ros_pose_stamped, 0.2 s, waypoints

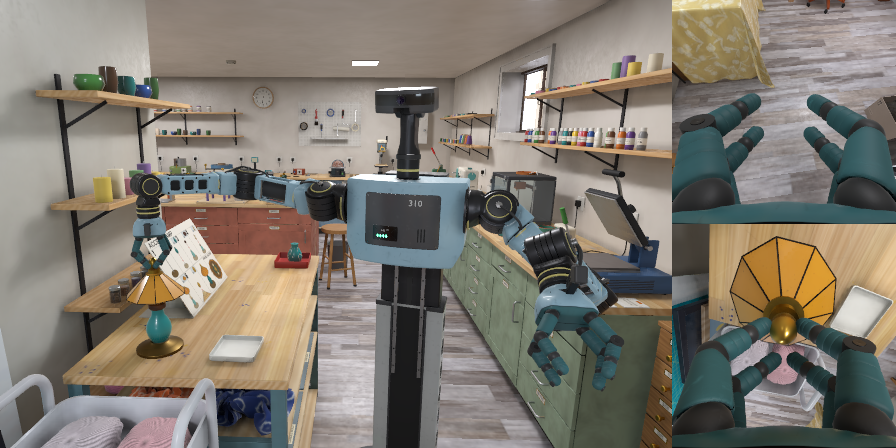R 290 -670 1068, 0 0 -100, -57 82 0, 20, tips 19 -18 131, 19 18 130, -19 10 128, -19 -10 128. L 597 347 1111, 80 14 -58, 17 -98 0, 41, tips 18 29 131, 19 -29 131, -19 -29 131, -19 29 131. Base. Camera 1234 208 1441, -92 -32 -21, -33 94 1
right_pose: {position: {x: 0.2895, y: -0.6702, z: 1.0675}, orientation: {x: 0.300, y: -0.954, z: 0.000, w: 0.001}}
right_gripper: {position: 0.0196}
right_thumb: {thumb_x: 0.0192, thumb_y: -0.0180, thumb_z: 0.1308}
right_index: {index_x: 0.0186, index_y: 0.0178, index_z: 0.1303}
right_middle: {middle_x: -0.0186, middle_y: 0.0101, middle_z: 0.1278}
right_ring: {ring_x: -0.0186, ring_y: -0.0102, ring_z: 0.1279}
left_pose: {position: {x: 0.5969, y: 0.3474, z: 1.1107}, orientation: {x: -0.885, y: -0.077, z: -0.458, w: 0.041}}
left_gripper: {position: 0.0411}
left_thumb: {thumb_x: 0.0183, thumb_y: 0.0286, thumb_z: 0.1310}
left_index: {index_x: 0.0186, index_y: -0.0288, index_z: 0.1311}
left_middle: {middle_x: -0.0186, middle_y: -0.0288, middle_z: 0.1313}
left_ring: {ring_x: -0.0186, ring_y: 0.0287, ring_z: 0.1312}
base: {forward: 0.0000, left: 0.0000, turn_left: 0.000}

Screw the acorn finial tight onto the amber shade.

right_pose: {position: {x: 0.2899, y: -0.6689, z: 1.0682}, orientation: {x: 0.299, y: -0.954, z: 0.000, w: 0.001}}
right_gripper: {position: 0.0036}
right_thumb: {thumb_x: 0.0182, thumb_y: 0.0050, thumb_z: 0.1192}
right_index: {index_x: 0.0186, index_y: -0.0132, index_z: 0.1129}
right_middle: {middle_x: -0.0186, middle_y: -0.0119, middle_z: 0.1148}
right_ring: {ring_x: -0.0186, ring_y: 0.0118, ring_z: 0.1149}
left_pose: {position: {x: 0.5970, y: 0.3479, z: 1.1105}, orientation: {x: -0.885, y: -0.077, z: -0.458, w: 0.040}}
left_thumb: {thumb_x: 0.0183, thumb_y: 0.0287, thumb_z: 0.1310}
left_index: {index_x: 0.0186, index_y: -0.0289, index_z: 0.1310}
left_middle: {middle_x: -0.0186, middle_y: -0.0290, middle_z: 0.1313}
left_ring: {ring_x: -0.0186, ring_y: 0.0289, ring_z: 0.1312}
base: {forward: 0.0000, left: -0.0001, turn_left: 0.000}
